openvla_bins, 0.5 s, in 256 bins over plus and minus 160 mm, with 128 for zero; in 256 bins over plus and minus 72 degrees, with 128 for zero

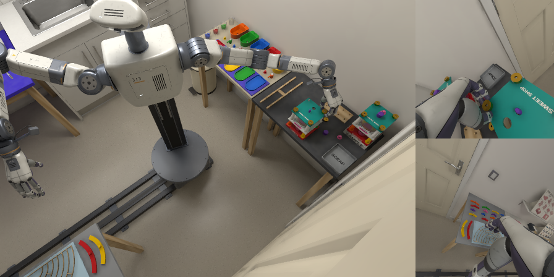R -621 150 950, 6 47 88, 30 83 -46, 96, tips 15 -12 123, 21 106 124, 4 106 125, -13 107 122, -28 104 102. L 593 -139 1295, 6 47 88, -46 -77 44, 21, tips 14 -28 124, 24 -66 126, 6 -64 126, -10 -42 56, -22 -42 51. Base. Camera 1276, -6 -47 -88

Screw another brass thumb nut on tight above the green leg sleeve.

128 128 128 128 128 128 255 128 128 128 128 128 128 128 128 128 128 128 128 128 128 128 127 128 128 123 88 54 87 128 131 128 128 126 128 128 123 127 128 130 134 128 130 131 128 128 128
